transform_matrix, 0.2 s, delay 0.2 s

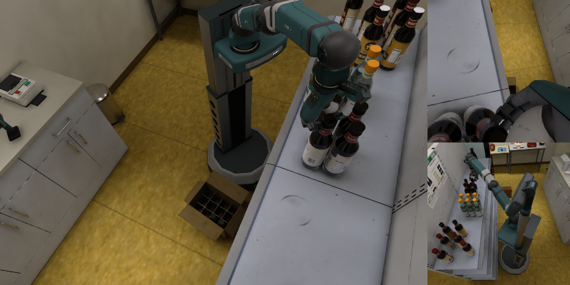R 667 -159 1488, 22 56 -80, -30 -74 -60, 36, tips 16 20 125, 21 71 125, 4 71 125. Base. Camera 900 -599 2104, -49 21 -85, 53 84 -10
matrix: 0.929 -0.297 0.221 0.667 -0.370 -0.742 0.560 -0.159 -0.002 -0.602 -0.799 1.488; gripper: 0.036; thumb: 0.016 0.020 0.125; index: 0.021 0.071 0.125; middle: 0.004 0.071 0.125
base: 0.000 0.000 0.000

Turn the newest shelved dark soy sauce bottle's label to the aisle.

matrix: 0.928 -0.290 0.234 0.668 -0.372 -0.743 0.557 -0.159 0.012 -0.604 -0.797 1.492; gripper: 0.049; thumb: 0.016 0.012 0.125; index: 0.021 0.080 0.126; middle: 0.004 0.080 0.125
